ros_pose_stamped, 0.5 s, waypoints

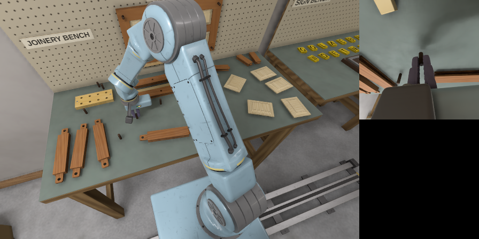R 511 199 40, 0 1 -100, 0 -100 -1, 8. Base. Camera 10 162 634, 56 -19 -80, -31 -95 0
pose: {position: {x: 0.5114, y: 0.1991, z: 0.0403}, orientation: {x: -1.000, y: -0.001, z: 0.001, w: 0.003}}
gripper: {position: 0.0079}
base: {forward: 0.0000, left: 0.0000, turn_left: 0.000}

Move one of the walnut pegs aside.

pose: {position: {x: 0.5129, y: 0.2538, z: 0.0505}, orientation: {x: -1.000, y: -0.001, z: 0.001, w: 0.003}}
gripper: {position: 0.0000}
